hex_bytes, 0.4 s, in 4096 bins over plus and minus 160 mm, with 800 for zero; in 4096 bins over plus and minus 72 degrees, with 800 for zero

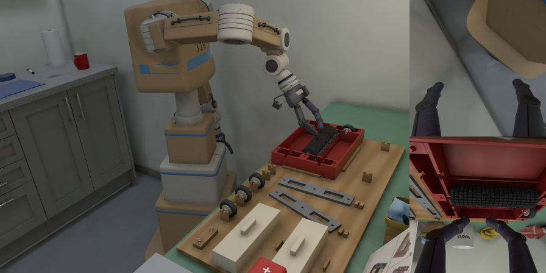R 303 471 977, 47 81 -35, 61 -1 79, 30, tips 0 -24 146, 0 23 147. L -1 946 1701, 8 100 -2, -89 7 -45, 126, tips 0 75 146, 0 -74 147. Base. Camera 1409, -4 43 90, 100 9 0

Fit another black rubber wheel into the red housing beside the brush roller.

92A31A7387F482B7F9C428008008008008008008038047FD800800800000800800800800800800800800800
